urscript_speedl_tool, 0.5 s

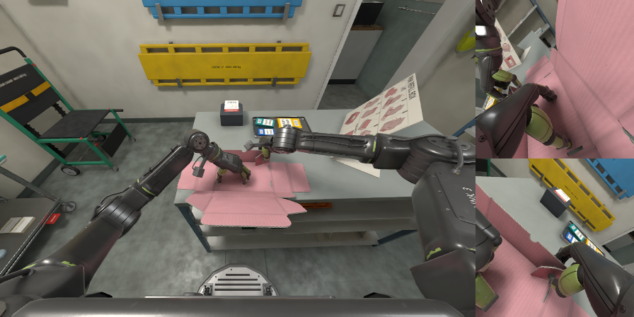R 109 495 444, 1 100 4, -13 -4 99, 14, tips 16 37 120, 22 67 124, 6 65 122, -10 40 62, -21 40 56. L -19 523 347, 2 100 0, -100 2 2, 85, tips 16 6 124, 24 -93 126, 7 -95 124, -10 -41 63, -21 -39 57. Base. Head 0 49. Camera 1389, 0 75 66, 100 0 0

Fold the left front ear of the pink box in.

speedl(in_tool([0.009, 0.011, 0.002, -0.03, 0.03, 0.49]), a=5) # right
rq_move(255) # right
set_thumb([0.001, 0.020, -0.005]) # right
set_index([-0.002, -0.029, -0.005]) # right
set_middle([0.001, -0.030, -0.006]) # right
set_ring([0.000, 0.000, -0.005]) # right
set_little([-0.001, 0.001, -0.006]) # right
speedl(in_tool([0.000, 0.000, 0.000, 0.00, 0.00, 0.00]), a=5) # left
rq_move(70) # left
set_thumb([0.000, 0.000, 0.000]) # left
set_index([0.000, 0.000, 0.000]) # left
set_middle([0.000, 0.000, 0.000]) # left
set_ring([0.000, 0.000, 0.000]) # left
set_little([0.000, 0.000, 0.000]) # left
set_base([0.000, 0.000, 0.000])
set_head([0.00, 0.00])
